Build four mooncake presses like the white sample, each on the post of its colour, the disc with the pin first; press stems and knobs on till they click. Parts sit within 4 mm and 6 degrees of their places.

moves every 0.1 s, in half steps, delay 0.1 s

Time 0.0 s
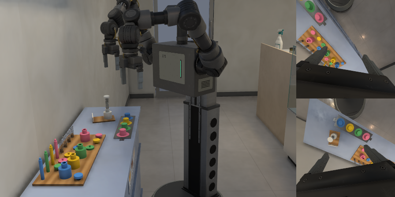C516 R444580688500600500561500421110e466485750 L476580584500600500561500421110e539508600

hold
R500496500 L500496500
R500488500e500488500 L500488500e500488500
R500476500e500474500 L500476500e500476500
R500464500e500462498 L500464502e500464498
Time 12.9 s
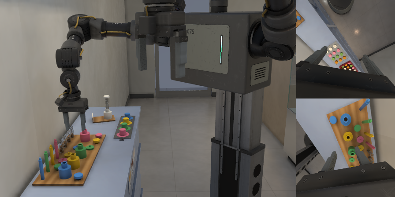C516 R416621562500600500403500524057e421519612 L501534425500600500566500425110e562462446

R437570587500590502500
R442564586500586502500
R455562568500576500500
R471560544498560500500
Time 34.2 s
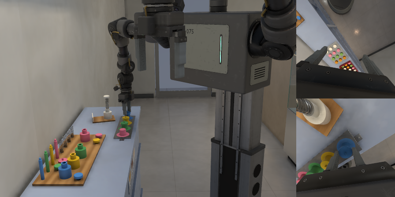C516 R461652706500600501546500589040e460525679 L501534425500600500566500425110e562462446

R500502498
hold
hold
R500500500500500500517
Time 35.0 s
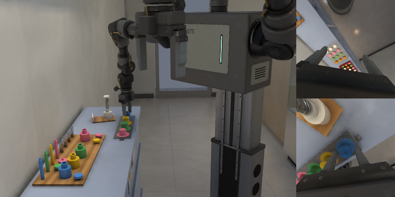C516 R461653706500600500546500589057e459526679 L501534425500600500566500425110e562462446

hold
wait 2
R502478500e507478504 Le498500500
R498460492e514452507
R480454458500496500500
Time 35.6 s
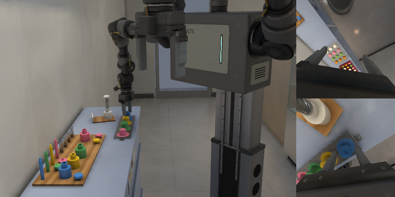C516 R461652706500600500546500589057e460524679 L501534425500600500566500425110e562462446

R461466413498492500500
R448478385498490500500
R444490376500488498500
R439496373500488498500
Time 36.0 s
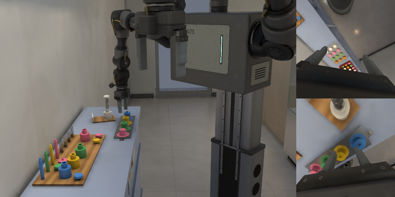C516 R455644692499600500542500591057e463513680 L501534425500600500566500425110e562462446

R439496375500488500500
R441496374500490500500
R443496372500490500500
R443496372500488500500
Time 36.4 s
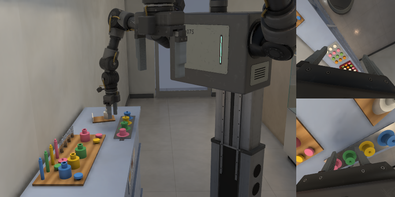C516 R442643666500600500534500594057e460514678 L501534425500600500566500425110e562462446

R443496374500488500500
R441498372500488500500
R441498374500488500500
R442496376500488500500
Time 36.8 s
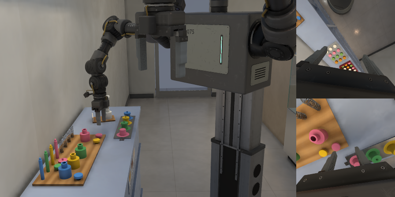C516 R430642639500600500526500597057e452526673 L501534425500600500566500425110e562462446

R443496372500490500500e442572430
R443498374500490500500e441568417
R441498372500488500500e441558407
R444502376500488500500e445554398
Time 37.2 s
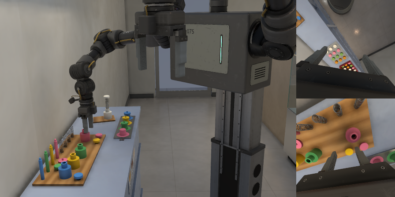C516 R418642613500600500518500598057e441541659 L501534425500600500566500425110e562462446

R441500372500488500500e446544387
R444500376500488500500
R446500377500490500500e456516377
R454498392500490502500e465500389
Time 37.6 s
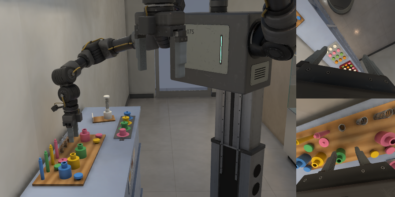C516 R406642587500600500509500600057e430550637 L501534425500600500566500425110e562462446

R462498419500492502500e477496411
R479498456
R492500485
R500500502
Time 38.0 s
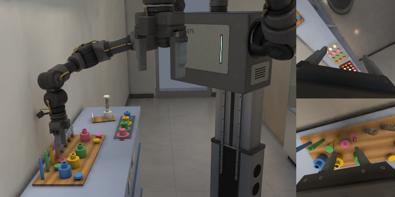C516 R398642569500600500504500600057e425550618 L501534425500600500566500425110e562462446

hold
hold
hold
hold
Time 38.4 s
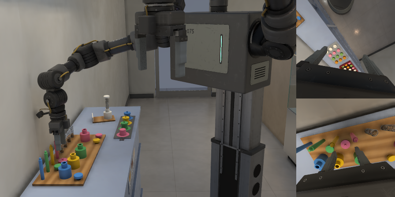C516 R398642569500600500504500600057e425550618 L501534426500600500566500425110e562462446

R501500498
hold
hold
R500500500
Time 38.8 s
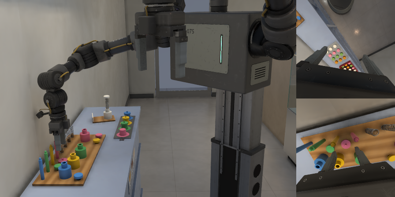C516 R398642569500600500504500600057e425551618 L501534425500600500566500425110e562462446

hold
hold
R500528500
R500558500
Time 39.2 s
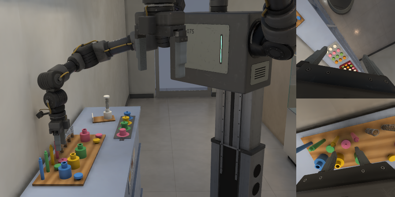C516 R398642569500600500504500600057e425551618 L501534425500600500566500425110e562462446

R499574502
R498570500
R500550502
R502528500
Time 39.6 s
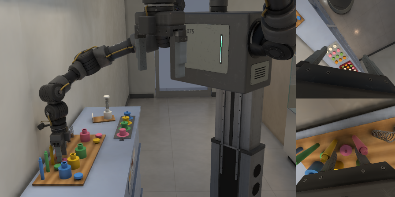C516 R398657569501600500504500600057e426557614 L501534425500600500566500425110e562462446

R500510500
R500502500
hold
R500500500500500500481
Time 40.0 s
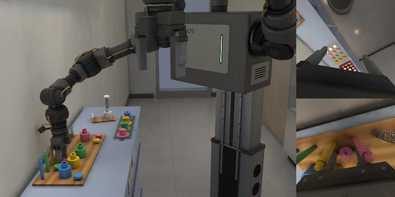C516 R398659569500600500504500600057e427560613 L501534425500600500566500425110e562462446

hold
hold
hold
hold
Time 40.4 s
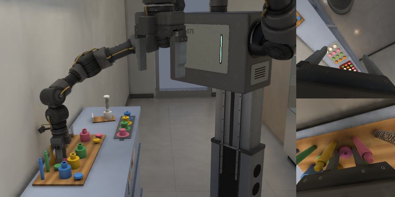C516 R398659569500600500504500600040e427560613 L501534425500600500566500425110e562462446

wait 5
R500470502500500500494
R503442505
R521428528
R548430554
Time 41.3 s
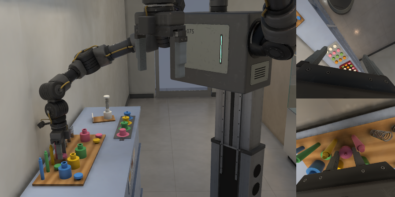C516 R398651570500600500504500600040e426557615 L501534425500600500566500425110e562462446

R564446579
R573466591
R579486596
R581500598
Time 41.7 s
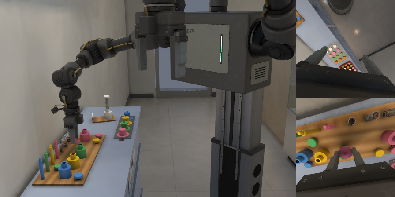C516 R411642586499600500504500600040e429549635 L501534425500600500566500425110e562462446

R583510599
R583514597
R583514597
R583514599
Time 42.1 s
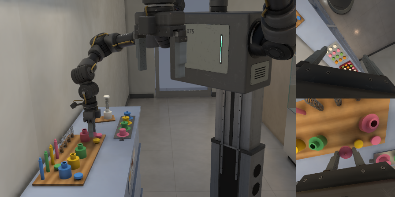C516 R428644606500600500504500600040e438543655 L501534425500600500566500425110e562462446

R581516600
R579514598
R581514598
R578514594
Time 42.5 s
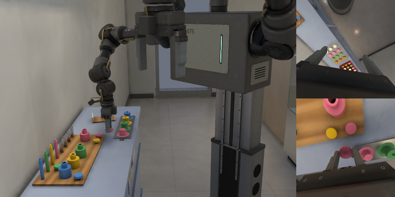C516 R445647627500600500504500600040e448534669 L501534425500600500566500425110e562462446

R569512582
R552508564e524472523
R529504536
hold
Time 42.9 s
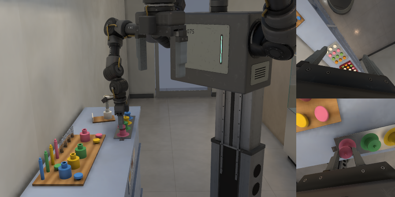C516 R458649642500600500504500600040e455525675 L501534425500600500566500425110e562462446

hold
hold
hold
R500506500
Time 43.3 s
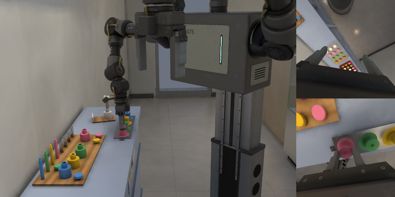C516 R458649643500600500504500600040e455525676 L501534425500600500566500425110e562462446

R500512500
R500516500
R500514500
R500510500
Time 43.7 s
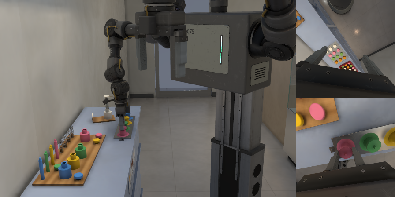C516 R458652643500600500504500600040e454527675 L501534425500600500566500425110e562462446

R500506498
hold
R500502500
R500500500
